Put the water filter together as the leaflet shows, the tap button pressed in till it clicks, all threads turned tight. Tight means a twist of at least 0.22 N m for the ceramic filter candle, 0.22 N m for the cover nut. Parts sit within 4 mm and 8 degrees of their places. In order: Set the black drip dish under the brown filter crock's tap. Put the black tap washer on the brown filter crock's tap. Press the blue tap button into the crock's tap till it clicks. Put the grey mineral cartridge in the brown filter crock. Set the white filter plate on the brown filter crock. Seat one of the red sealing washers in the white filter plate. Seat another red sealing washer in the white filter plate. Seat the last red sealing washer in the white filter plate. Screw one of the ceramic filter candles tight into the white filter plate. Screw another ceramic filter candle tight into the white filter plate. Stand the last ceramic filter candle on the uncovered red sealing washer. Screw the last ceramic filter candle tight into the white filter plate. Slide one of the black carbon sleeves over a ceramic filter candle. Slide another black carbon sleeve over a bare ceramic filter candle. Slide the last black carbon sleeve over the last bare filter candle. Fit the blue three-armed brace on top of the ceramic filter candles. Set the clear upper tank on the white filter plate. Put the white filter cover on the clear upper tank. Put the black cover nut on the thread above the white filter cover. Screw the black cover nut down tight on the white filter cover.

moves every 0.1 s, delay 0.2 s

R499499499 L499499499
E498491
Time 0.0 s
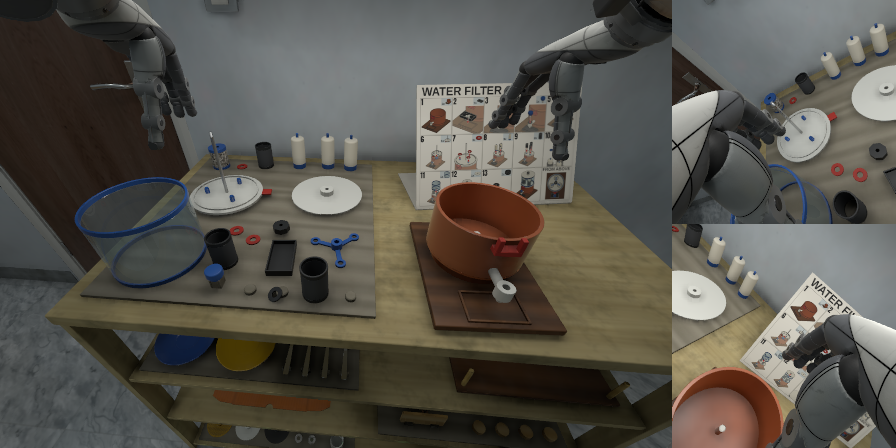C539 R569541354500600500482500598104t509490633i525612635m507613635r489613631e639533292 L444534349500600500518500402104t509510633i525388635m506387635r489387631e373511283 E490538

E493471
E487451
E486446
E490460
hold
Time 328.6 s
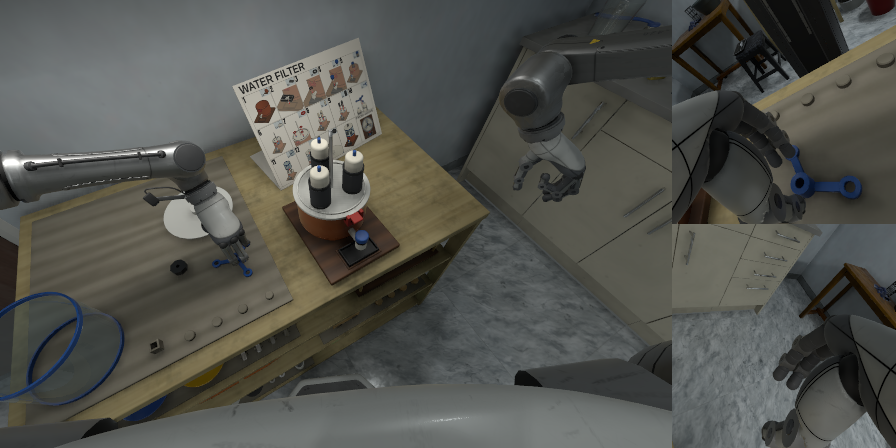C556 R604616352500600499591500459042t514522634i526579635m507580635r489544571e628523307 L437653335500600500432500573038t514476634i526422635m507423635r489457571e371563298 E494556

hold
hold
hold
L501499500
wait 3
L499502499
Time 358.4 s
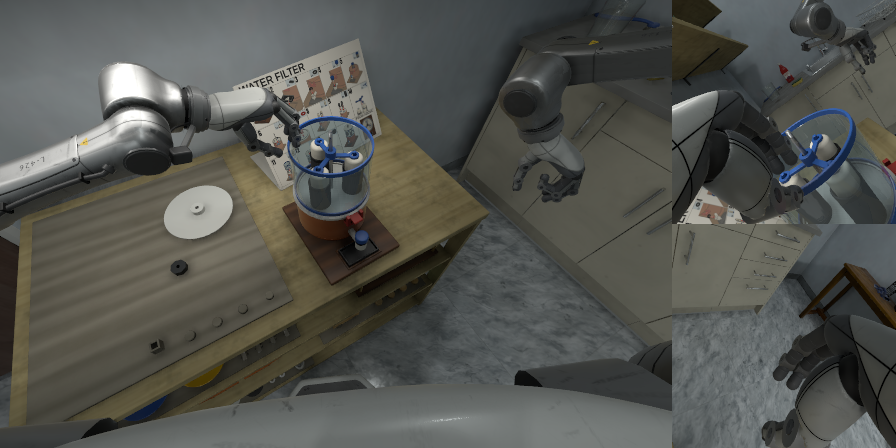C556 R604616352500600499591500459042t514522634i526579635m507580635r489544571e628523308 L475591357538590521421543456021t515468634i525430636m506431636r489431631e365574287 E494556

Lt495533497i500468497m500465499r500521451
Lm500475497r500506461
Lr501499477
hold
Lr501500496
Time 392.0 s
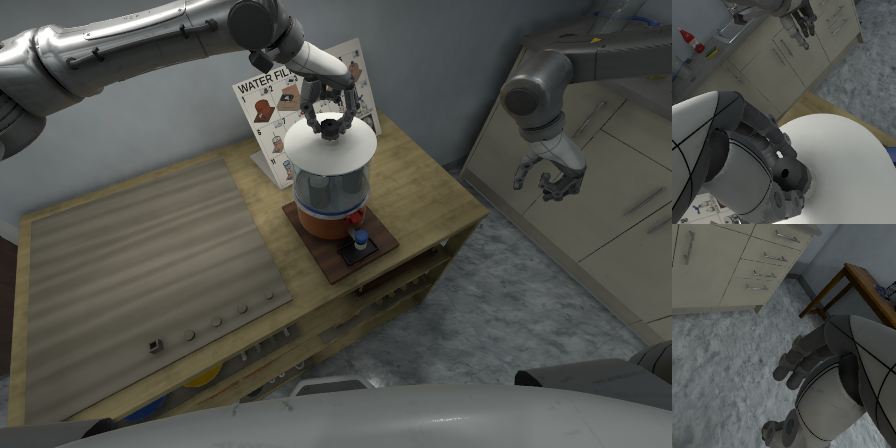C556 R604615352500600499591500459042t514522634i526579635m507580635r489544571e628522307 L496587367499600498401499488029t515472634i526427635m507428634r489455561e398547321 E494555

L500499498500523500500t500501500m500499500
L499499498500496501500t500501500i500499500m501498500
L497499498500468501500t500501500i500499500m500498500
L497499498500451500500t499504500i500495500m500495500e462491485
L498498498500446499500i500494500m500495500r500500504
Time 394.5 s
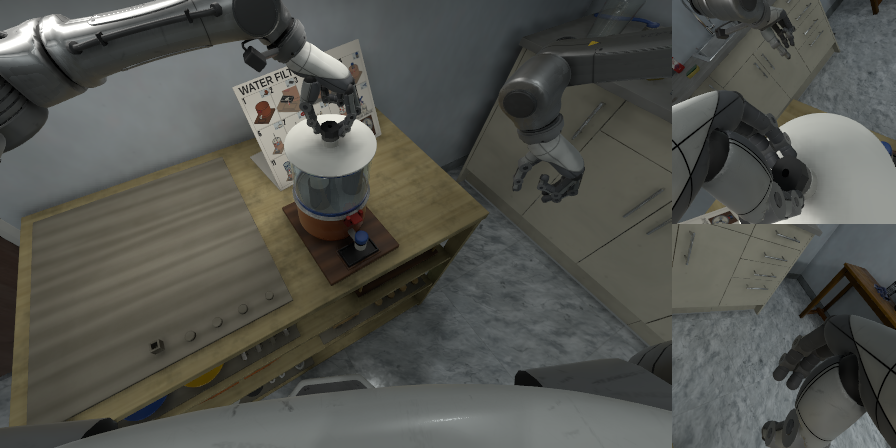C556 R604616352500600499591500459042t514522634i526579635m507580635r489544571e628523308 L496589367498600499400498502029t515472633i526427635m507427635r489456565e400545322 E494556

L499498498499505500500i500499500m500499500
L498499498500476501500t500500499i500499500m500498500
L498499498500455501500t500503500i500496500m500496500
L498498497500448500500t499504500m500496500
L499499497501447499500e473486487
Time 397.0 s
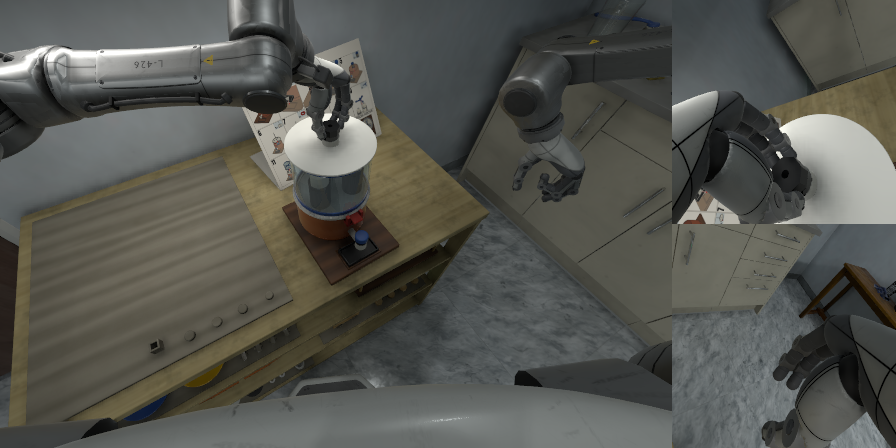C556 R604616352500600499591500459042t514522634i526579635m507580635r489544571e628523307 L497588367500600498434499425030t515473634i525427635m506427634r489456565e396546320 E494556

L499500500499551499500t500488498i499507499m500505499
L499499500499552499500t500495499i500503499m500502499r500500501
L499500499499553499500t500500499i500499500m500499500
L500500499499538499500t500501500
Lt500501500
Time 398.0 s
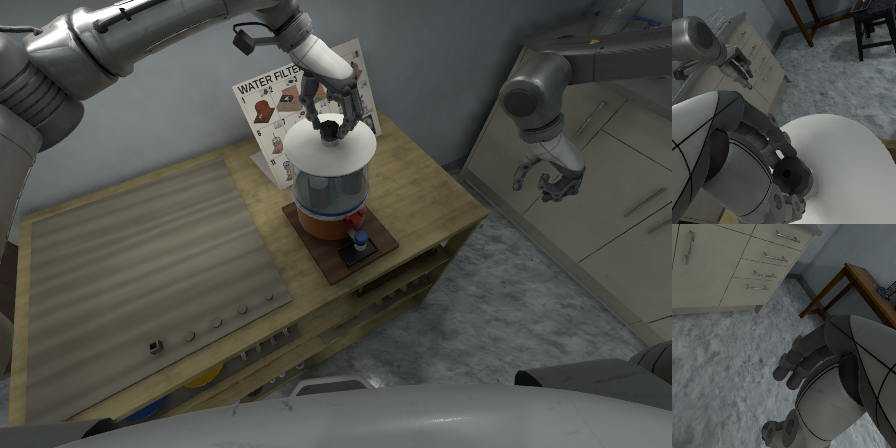C556 R604616352500600499591500459042t514522634i526579635m507580635r489544571e628523307 L496588367498600498402499520035t514476634i526425636m506425634r489455563e403547323 E494555

L501499497500449499500r500501505
L501499498501448499500r500500504
L499499498501446500500t500499500
L499499498501445500500t501496500i500503500m501504500e523501513
L500499498501445500500i500505500m501505500
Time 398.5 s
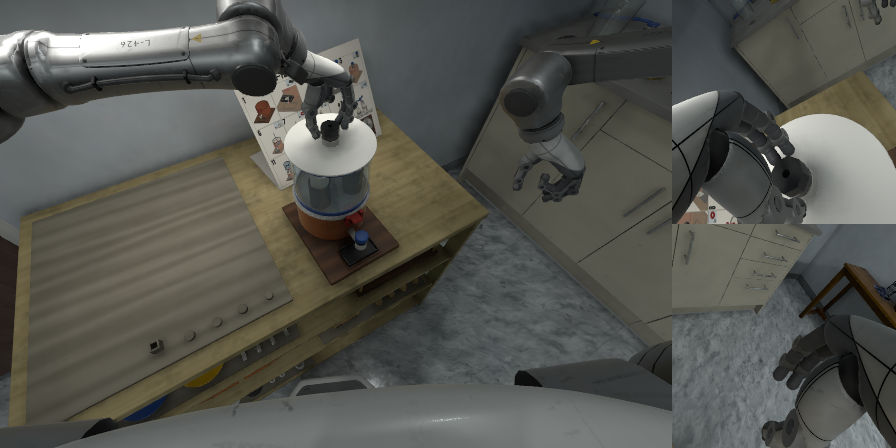C556 R604616352500600499591500459042t514522634i526579635m507580635r489544571e628523307 L496588367500600498430498429044t514479634i526419635m506420635r489457570e394543319 E494556

L500499498501459501500t501496500i500505500m500505500
L500499499501480501500t501497500i500505500m500505500
L499499499501507501500t500497500i500505500m500505500
L498499499501535501500t500501500i500501500m500501500e475500490
L498499499500550500500t500495499i499502499m500502499r500500499
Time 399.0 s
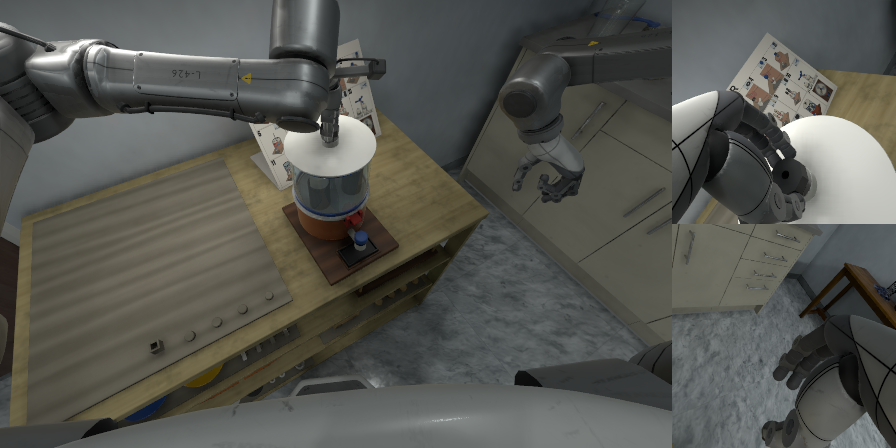C556 R604617352500600499591500459042t514522634i526579635m507580635r489544571e628523307 L496588367502600499501499400034t514475634i526425635m507425635r489456571e406544325 E494555

L498499498500554499500t501489498i499504499m500504498r500500497
L500499498500553499500t501485497i499508498m500507497
L500499499500551499500t501487497r500500497
L499498500499550499500t501486497i499509498m500509497r500500497
L499498499499551499500t501486497r500500497
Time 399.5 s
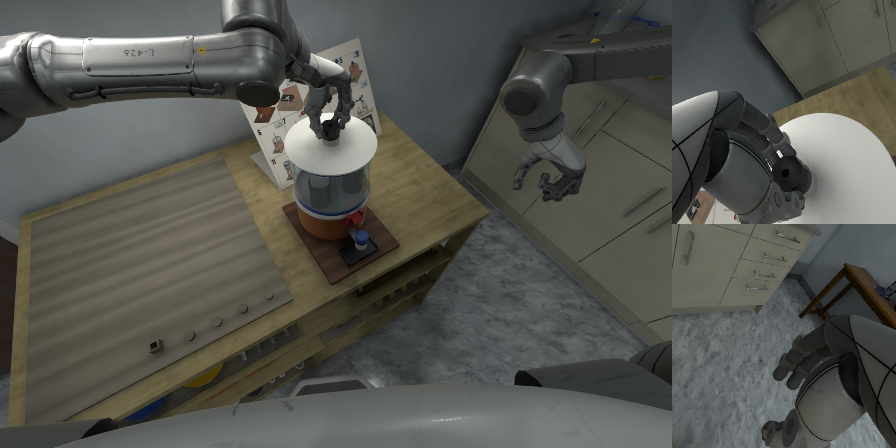C556 R604615352500600499591500459042t514522634i526579635m507580635r489544571e629523307 L497588367499600498426498433031t515473634i526426635m507427635r489456569e395542319 E494556

L500498499499552499500t500491498i499505499m500505499r500500499
L500498498499554499500t500499500i500501500m500501500r500500502
L500498498499547499500t500501500i500499500m500499500
L500498498499527499500
L499498498499501500500t500501500i500499500m500499500
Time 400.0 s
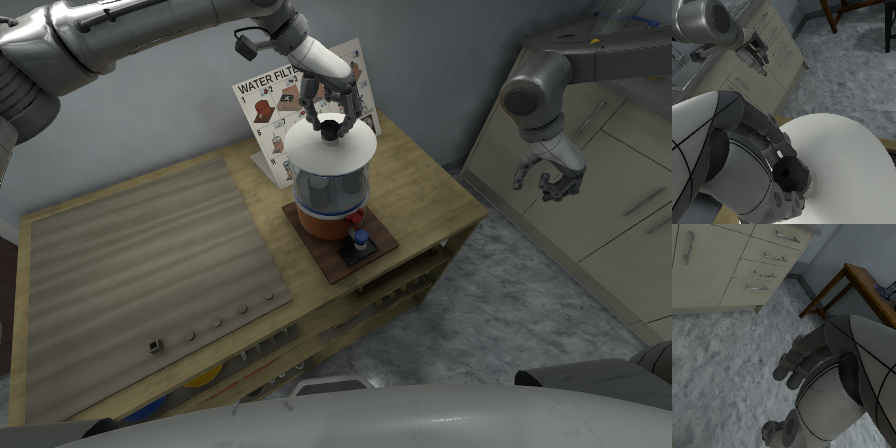C556 R604615352500600499591500459042t514522634i526579635m507580635r489544571e628523307 L496588367499600499403499524031t515473634i526426635m507426635r489456566e404544324 E494556

L498499498500473501500i500499500m500498500e480494494
L498499498500454501500t499503500i500496500m500496500
L497499498500448500500i500496500m500496500
L498499498501447499500i500496500m500496500r500500501
L500499497501449499500r500500502e485499492
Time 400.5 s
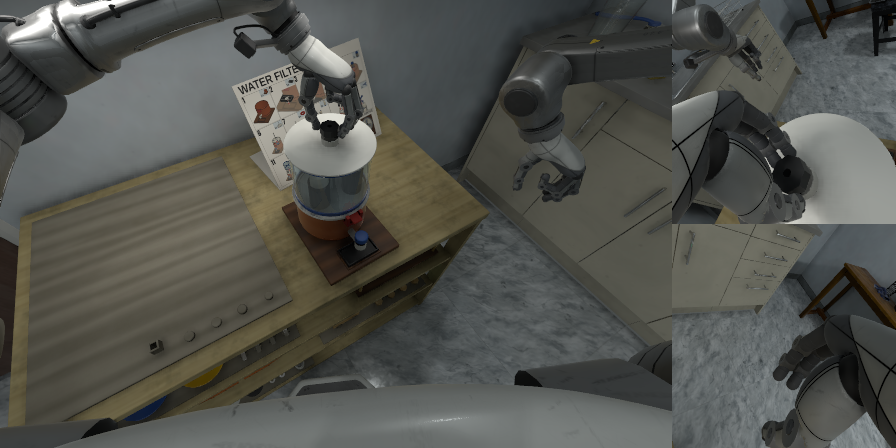C556 R604616352500600499591500459042t514522634i526579635m507580635r489544571e628523307 L496588367498600498401498510036t514476634i526423636m507424635r489456568e401543322 E494555

L501499497501450499500m500498500r500500503e495513498
L500500498501449499500
L500499499501447499500t500498500i500502500m500502500
L500499498501445500500t501495500i500506500m500505500
L500499498501448501500
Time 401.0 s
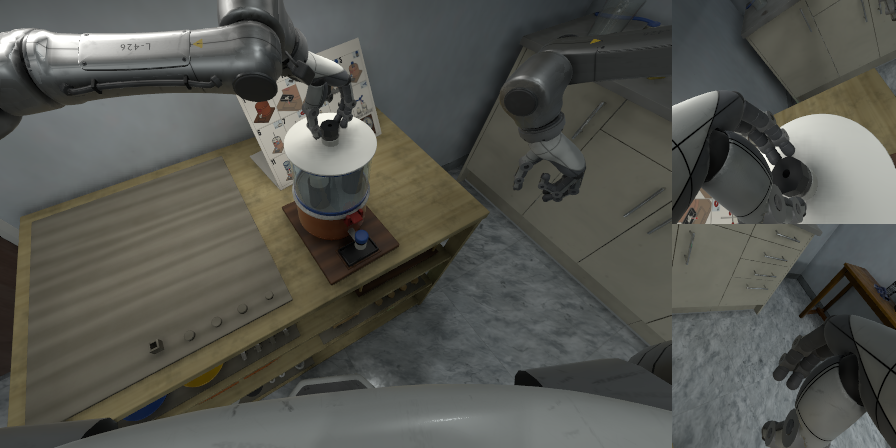C556 R604616352500600499591500459042t514522634i526579635m507580635r489544571e628523307 L496588367501600498436498423043t514478634i526420636m507420635r489456571e395542319 E494556

L500498499501467501500t501496500i500506500m500505500
L499498499501486501500t501496500i500505500m500505500
Lt500497499i499502499m500501499
Lt501491498i499503499m500502499r500500498
Lt501487497i499505498m499504498r500500497
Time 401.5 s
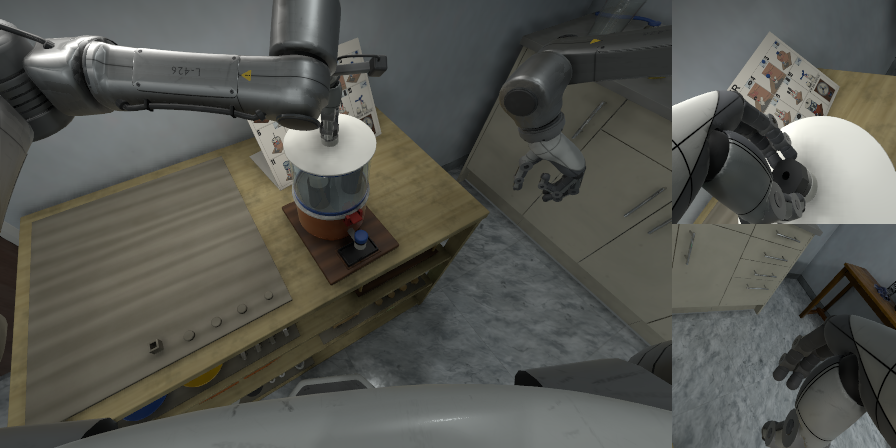C556 R604616352500600499591500459042t514522634i526579635m507580635r489544571e628523307 L496587367502600499502499400032t514475634i526427636m507426635r489456571e406543325 E494555

Lt501488498r500500497
L500499499500504500500t501486496i499507498m500504498r500500497
L500499499500523500500t501486497r500500497
L499499499500543500500t501484497i499508499m500505499r500500497e469500487
L498499499500553499500t501485497r500499497
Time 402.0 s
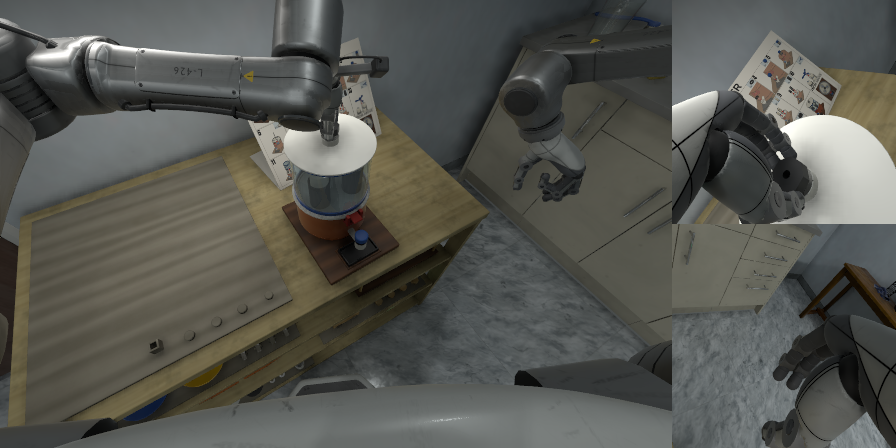C556 R604616352500600499591500459042t514522634i526579635m507580635r489544571e628523307 L496588367502600499500499400029t515473634i526427635m506428634r489456568e407543325 E494556

L499499499500555499500t500485496i499509498r500499497
L499500499500553499500t500486496m500506498r500499497
L499500499500552499500t500486496r500499497
L499500499499552499500t500486497
L499499499499552499500t500488497i499508498m500505498r500499499
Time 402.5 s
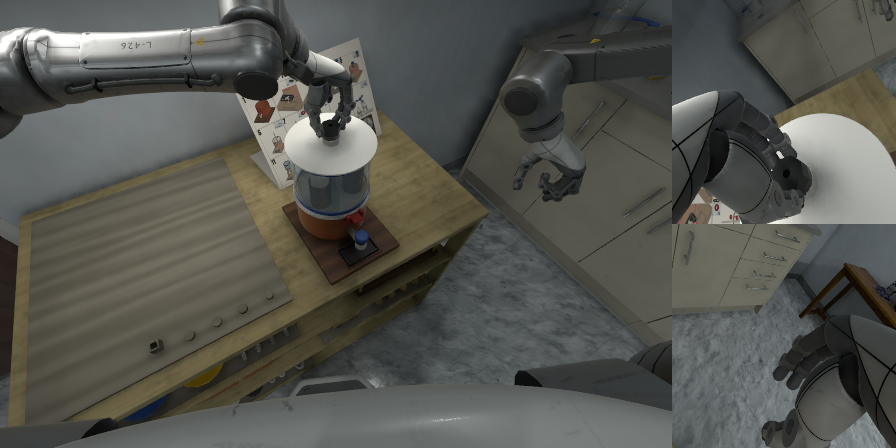C556 R604615352500600499591500459042t514522634i526579635m507580635r489544571e628523307 L497588367499600498420498440028t515472634i526427635m506428635r489455563e394541319 E494556

L499499498499553499500t500495499i499503499m500502499
L499499498499553499500t500501500i500499500m500499500r500501501
L500499498499538500500
L500499497499516500500t500501500
L498499497500487501500t500501500i500499500m500499500
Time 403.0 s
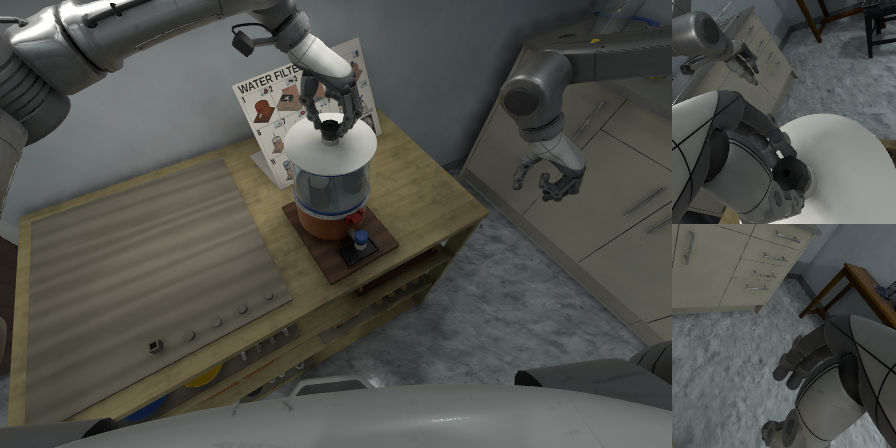C556 R604615352500600499591500459042t514522634i526579635m507580635r489544571e628523307 L496587367499600499406500533030t515472634i526425635m506426635r489454561e406545325 E494556

L497499498500461501500t500502500i500498500m500497500e469491488
L497499498500449500500t499505500i500494500m500494500r500500502
L498499498500447500500r500501506
L500499498501448499500m500496501e479491489
L501499498501450499500r500501506e489511495
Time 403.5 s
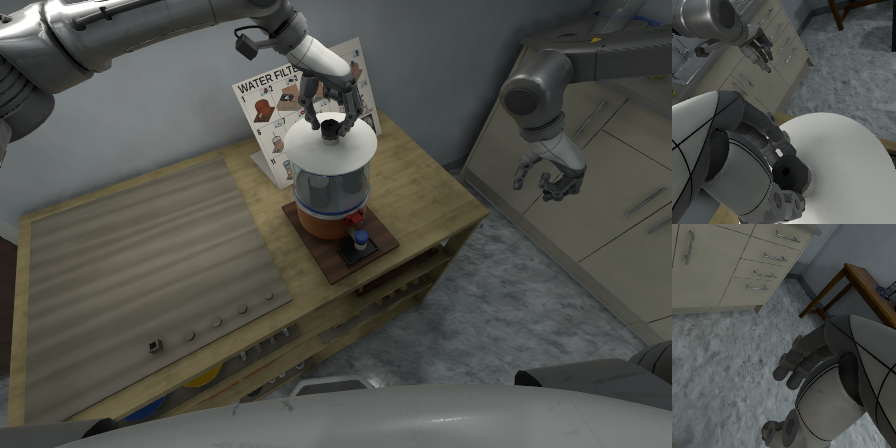C556 R604615352500600499591500459042t514522634i526579635m507580635r489544571e628522307 L496587367498600498400498500037t514476634i526422636m507423635r489455562e400541322 E494556

L500499497501450499500r500501504
L499499498501447499500
L500499498502445499500t501496500i500504500m500504500r500500502
L501499498502445500500t501495500i500505500m500506500
L500499498501457501500i499505500
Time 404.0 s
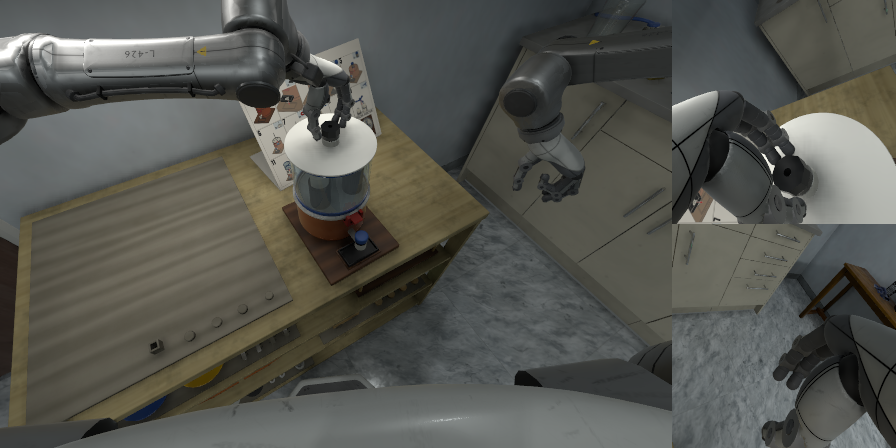C556 R604616352500600499591500459042t514522634i526579635m507580635r489544571e628523307 L496588367501600497444498417044t514479634i526419635m507419636r489457570e396543320 E494555

L500498498501478501500t501496500i499505500m500506500
L499498499501505501500t500501500i500502500m500502500
L499499499500532501500t500496499i500502499m500502499r500500499
Re498500502 L498500499500549500500t501490498i500503499m500503498r500500497e469500486
L498499499500554499500t501484496i499506498m500506497
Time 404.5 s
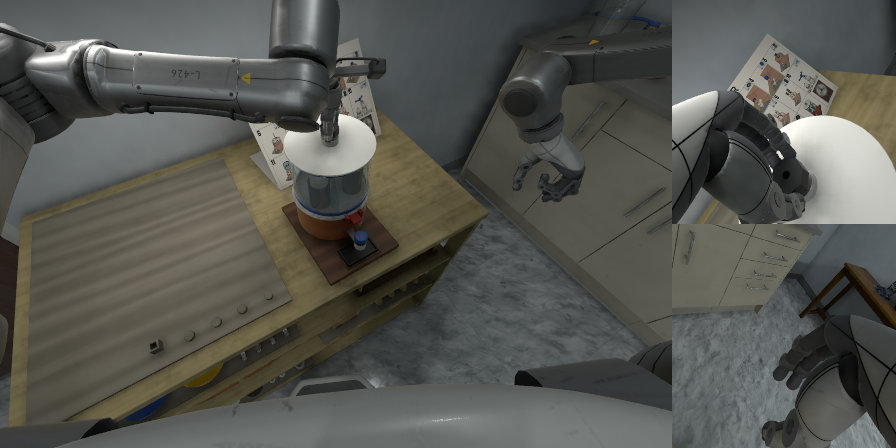C556 R604616352500600499591500459042t514522634i526579635m507580635r489544571e627523307 L496588367502600499495500400033t514475634i525426636m506426636r489457571e405544324 E494555

L499499499500554499500t501487497r500500497
L500499499500553499500t500488497i499509498m500507498r500500497
L500498499499552499500t500488497r500500497
L500498499499552499500t500488497r500500497
L500498498499553498500t500493499i499505499m500504499r500500499
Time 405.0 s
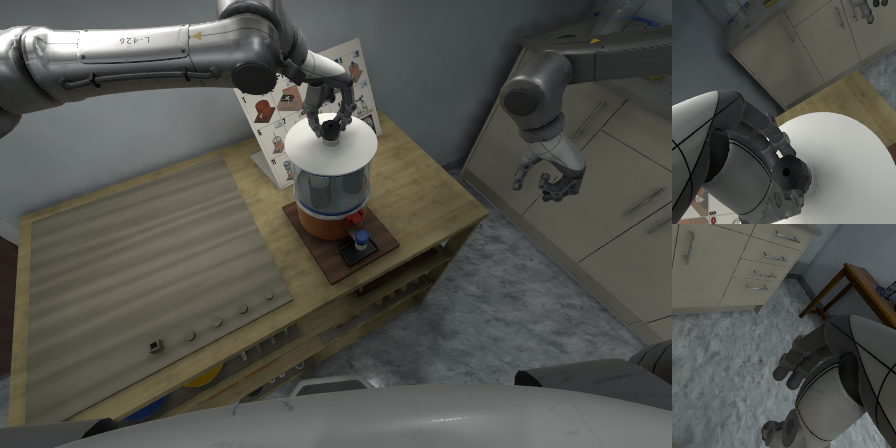C556 R604616352500600499591500459042t514522634i526579635m507580635r489544571e628522307 L496588367499600499415498448028t515471633i525426635m506428634r489456567e394541319 E494556

L499498498499554499500t500499500i500501500m500501500r500500501
L499498497499546499500t500500499i500499500m500499500r500500502
L500498497499527499500t500501500
L499499497500502500500i500499500m500499500
L498499498500473501500t500501500m500498500
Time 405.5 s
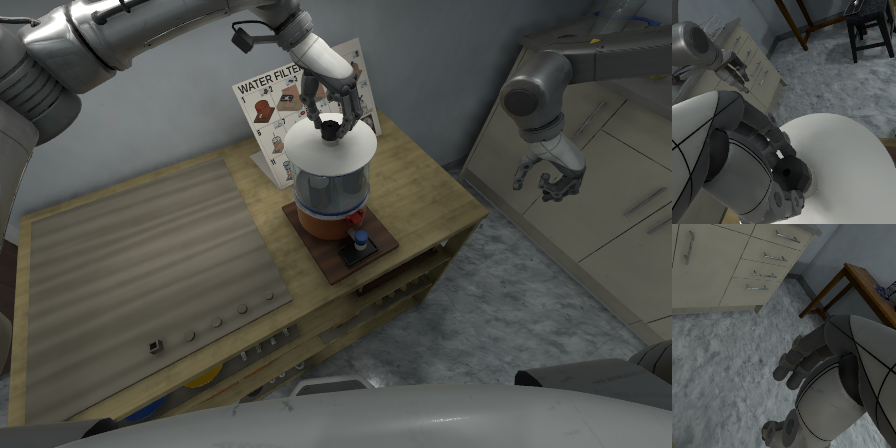C556 R604616352500600499591500459042t514522634i526579635m507580635r489544571e628522307 L496588367499600499408500539031t515473634i526425635m506427635r489457566e408545325 E494555

L497499498500453501500t500503500i500496500m500496500e466489487
L498499498500447500500i500497500
L499498498501448499500
L500499498501450499500m500499499e485500492
L501499498501450499500m500498500r500500501e494515498
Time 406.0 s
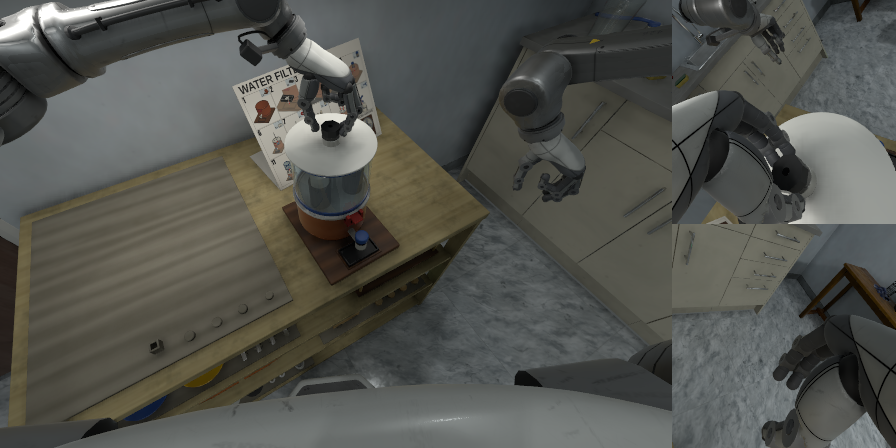C556 R604616352500600499591500459042t514522634i526579635m507580635r489544571e628522307 L496588367498600498401498490038t514476634i526421635m506423635r489456567e398541321 E494555

L500500499501448499500t500501500i500499500r500500503
L499499499501446499500t500499501i500501500m500500501r500500504
L500499498501445500500t501496500i500504500m500504500
L500498498502449500500t501496500r500500502
L500498498502467501500t501496500i500504500m500505500
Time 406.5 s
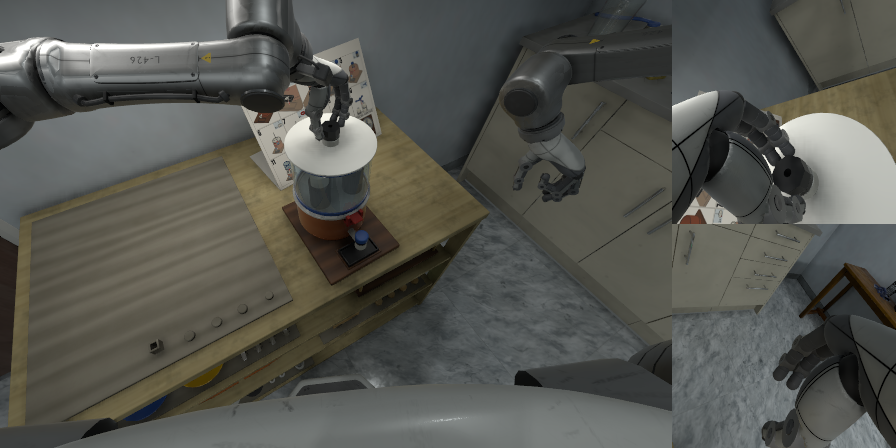C556 R604616352500600499591500459042t514522634i526579635m507580635r489544571e628522307 L496588367501600497453498412040t514477634i526421635m506421635r489457569e397544320 E494555

L500499499501486501500t500501500i500504500m500504500
L499499499t500499500i499500500m500499500
Lt500493498i499502499m500501499r500500499
Lt501486497i499504499m500504498r500500497
Lt501484496i499507498m500506498
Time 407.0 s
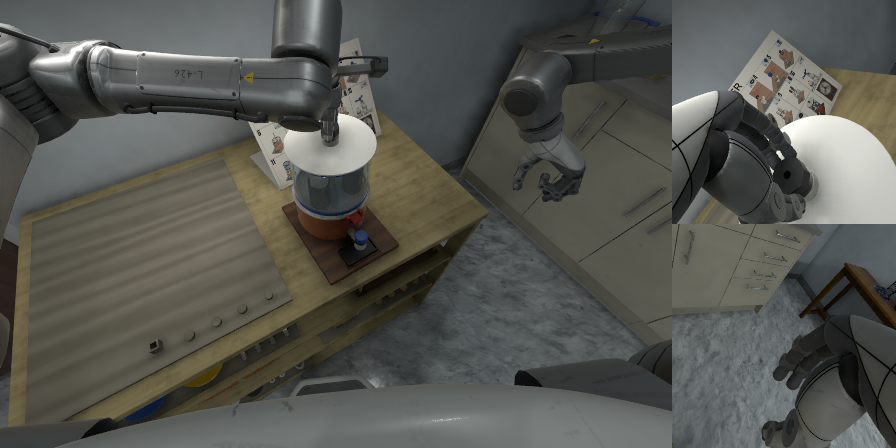C556 R604616352500600499591500459042t514522634i526579635m507580635r489544571e628522307 L496588367502600500503499400034t514476634i526426635m506426635r489457571e407544325 E494556

L499498499500503500500t501485497r500500497
L499499500500523500500t501485497i499508499r500500497
Re499501502 L499499500500544500500t501485497m500505499r500500497e469500487
L499499499500553499500t501485497i500507499r500500497
L499499499500554499500t501485496r500499497
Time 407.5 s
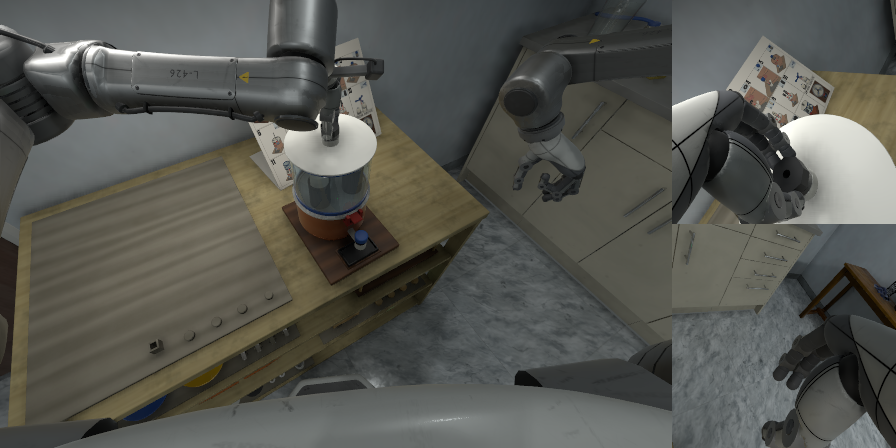C556 R604616352500600499591500459042t514522634i526579635m507580635r489544571e627522307 L496588367501600499488499401031t515473634i525426635m506427634r489456567e404545324 E494555

L499499499500553499500t500486497m500506498r500499497
L499499499500552499500t500486497r500499497
L499499499499552499500t500487497
L499499499499552499500t500489497i499506498m500505498r500499498
L500499498499553499500t500495499i499503499m500502499r500500501
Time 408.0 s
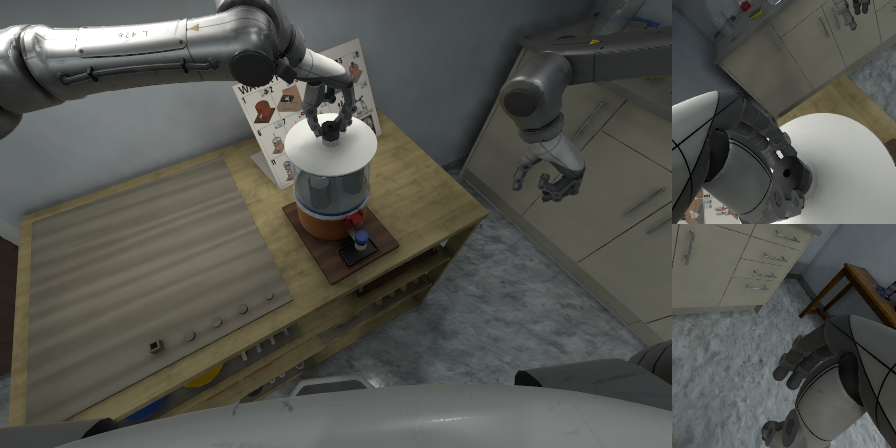C556 R604616352500600499591500459042t514522634i526579635m507580635r489544571e628522307 L496588367499600499410499456030t515472634i526426636m506427635r489455562e394542319 E494555

L500499498499553499500t500501500i500500501m500500501
L500499497499538499500i500500501m500499500
L500499497499516500500t500501500i501500500
L498499497500487501500t500501500i500499499m500499499
L498499498500461501500t500502500i500497499m500498500
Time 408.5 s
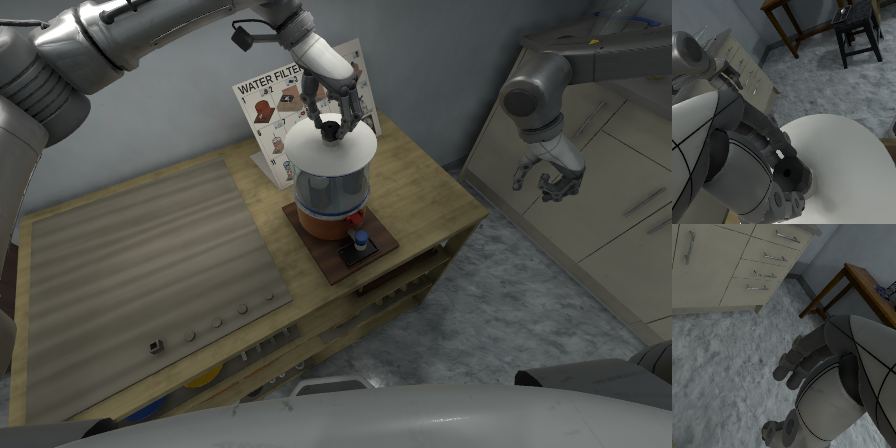C556 R604616352500600499591500459042t514522634i526579635m507580635r489544571e628522307 L496588367500600499410500543033t515474634i526425636m506425635r489455563e409546325 E494555

L497499498500449500500t499504500i499494500m500495500r500501502e465486486
L498499498500447500500m500495501r500501505
L500499498501449499500i500498500r500501506e479490489
L501499497501450499500r500500505e490510495
L500499497501449499500r500500504
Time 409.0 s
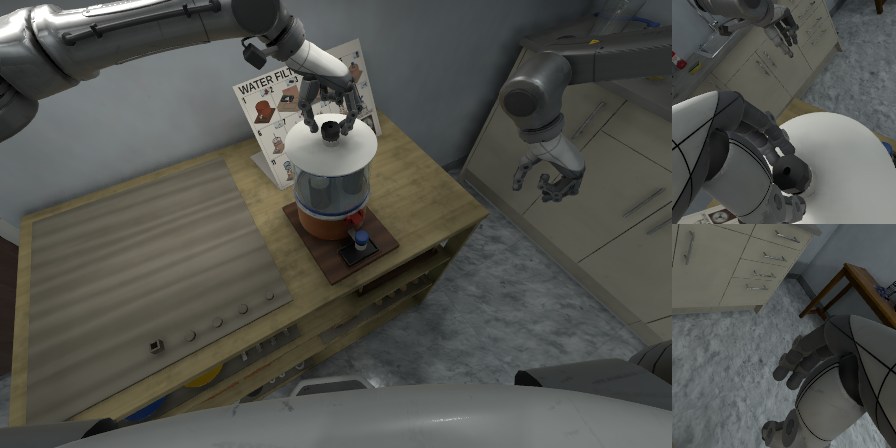C556 R604616352500600499591500459042t514522634i526579635m507580635r489544571e628522307 L496588367498600497402498480042t514478634i526419636m506421635r489456565e397541320 E494555

L499500498501447499500
L499499499501446500500t501496500i499504500m500504500
L500499498501445500500t501495500i499505500m500506500
L500499498501457500500i500505500
L500499498501478501500t501496500i500505500m500506500
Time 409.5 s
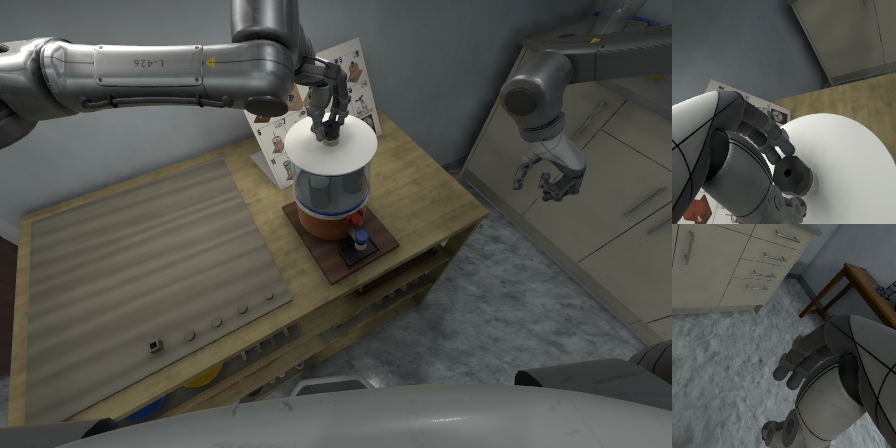C556 R604615352500600499591500459042t514522634i526579635m507580635r489544571e628522307 L496587367502600498462498407042t514478634i526420635m506420636r489456571e399543321 E494555

L499499499501505501500t501496500i500505500
L499499499500532501500t500498500i500501500m500501500
L498499499500549501500t500493498i500502499m500502498r500500498
L498500499500554500500t501487497i499505498m500505497r500500497
L499500499500554499500t501486496i499508498m500506497r500500497
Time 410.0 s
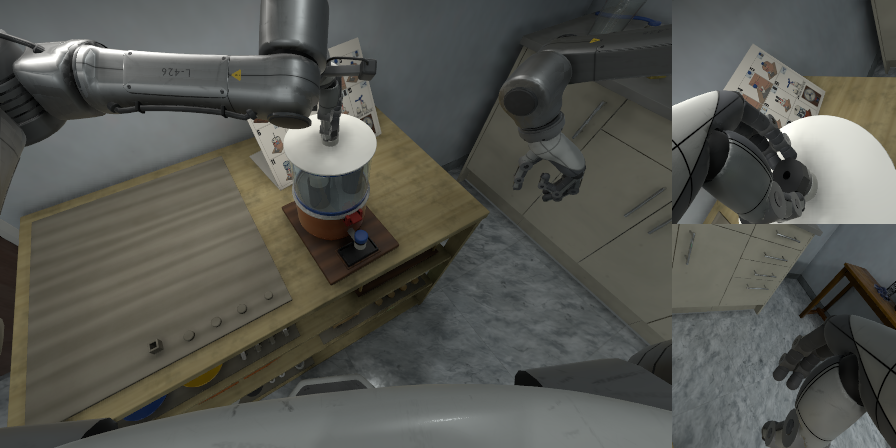C556 R604616352500600499591500459042t514522634i526579635m507580635r489544571e627522307 L496587367501600499479499402031t514474634i526426636m506427636r489456571e402544323 E494555

L500499499500553498500t501487497i499510498m500507498r500500497
L500499499500552498500t500487497r500500497
L499499498500552499500t500487497r500500497
L499499498499553499500t500492498i499505499m500504499r500500499
L500499498499554500500t500499500i500501500m500501500r500500501
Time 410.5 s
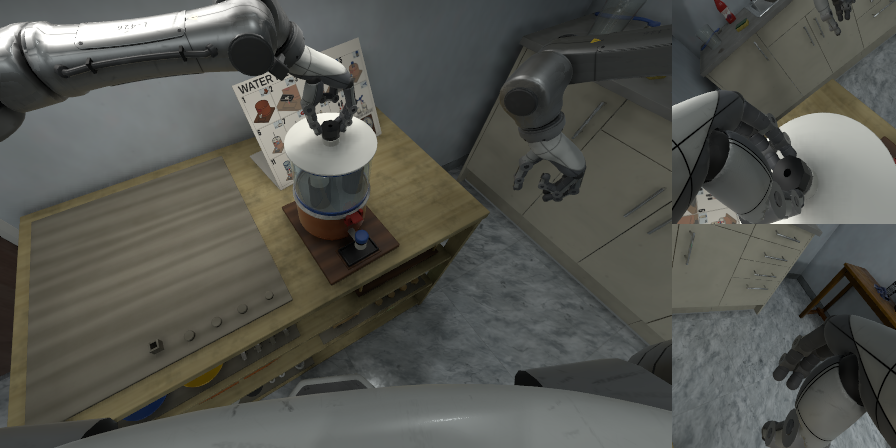C556 R604615352500600499591500459042t514522634i526579635m507580635r489544571e628522307 L496588367499600498406499465028t515472634i526426635m506428635r489456566e395542319 E494556

L500499497499546500500t500501500i500499500m500499500r500500502
L499499497499527500500
L499499497499502500500t500501500i500499500m500499500
L498499498500472501500i500499500m500499500e478494493
L497499498500453501500t499503500i500496500m500496500
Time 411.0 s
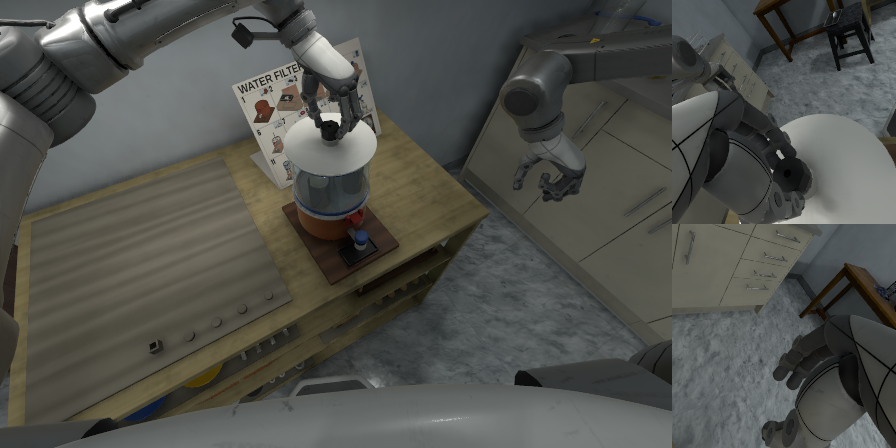C556 R604616352500600499591500459042t514522634i526579635m507580635r489544571e628522307 L496588367499600499411500546032t515473634i526424636m506427635r489456567e410546326 E494555

L497498498501448500500t499505500i500496500m500494500r500500502
L499499499501448499500t499504500m500495500r500500503
L500499498501449498500i500498500m500497500r500500503e485500492
L501499498501450499500t500501500r500500502e495514498
L500499498501448499500
